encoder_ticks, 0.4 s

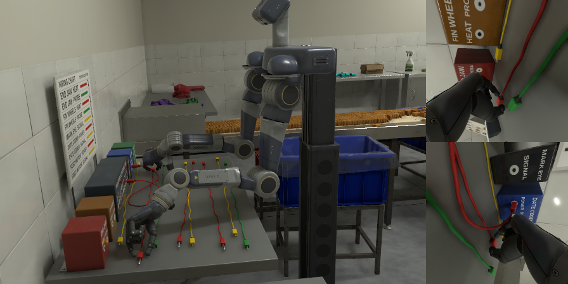R joints 1 18 -10 80 -43 -64 1, 561 -302 15, 0 -70 -71, 100 0 0, 11, tips 15 28 124, 15 65 126, 7 44 74, -10 40 66, -21 39 60. L joints 18 19 -1 78 -29 -49 -22, 551 458 14, -1 70 -71, -100 -2 0, 11, tips 15 -28 124, 15 -66 125, 6 -43 74, -10 -40 66, -21 -39 59. Torso joints 646. Base. Camera 406 1492 589, -7 -97 -25, -100 8 -5
2062,2251,1929,2957,1560,1315,2063,11,15,28,124,15,65,126,7,44,74,-10,40,66,-21,39,60,2255,2263,2035,2939,1716,1495,1799,11,15,-28,124,15,-66,125,6,-43,74,-10,-40,66,-21,-39,59,646,0,0,2048

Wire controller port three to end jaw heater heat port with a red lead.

2062,2251,1929,2957,1560,1316,2062,2,15,35,124,16,58,125,7,44,74,-10,40,66,-21,39,60,2255,2263,2035,2939,1716,1495,1799,3,15,-34,124,16,-58,125,6,-44,74,-10,-40,66,-21,-40,60,646,0,0,2048
